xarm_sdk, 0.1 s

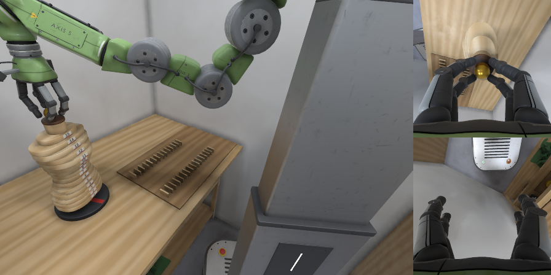R 260 -141 201, 0 0 -100, 0 100 0, 126, tips 18 -74 147, 18 74 147, -18 74 147, -18 -74 147. L 19 728 373, 0 -1 -100, 23 97 -1, 21, tips 19 19 147, 18 -19 147, -18 -18 147, -18 19 147. Base. Camera -459 277 637, 85 0 -53, 5 -100 8
right.set_servo_cartesian([259.8, -140.9, 200.7, -180.0, 0.0, 180.0])
right.set_gripper_position(850)
right.move_thumb(18.4, -73.8, 146.7)
right.move_index(18.4, 73.7, 146.7)
right.move_middle(-18.4, 73.7, 146.7)
right.move_ring(-18.4, -73.7, 146.7)
left.set_servo_cartesian([19.0, 728.4, 373.3, -179.7, 0.1, 166.6])
left.set_gripper_position(145)
left.move_thumb(18.8, 18.9, 146.6)
left.move_index(18.4, -18.6, 147.2)
left.move_middle(-18.4, -18.3, 146.6)
left.move_ring(-18.4, 18.6, 147.0)
base.move(0.0, 0.0, 0.0)

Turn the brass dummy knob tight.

right.set_servo_cartesian([259.7, -141.0, 200.7, -180.0, 0.0, 180.0])
left.set_servo_cartesian([18.3, 728.6, 373.5, -179.6, 0.0, 192.7])
left.set_gripper_position(133)
left.move_thumb(18.7, 18.3, 146.6)
left.move_index(18.4, -18.3, 147.3)
left.move_middle(-18.4, -17.9, 146.5)
left.move_ring(-18.4, 18.0, 147.0)
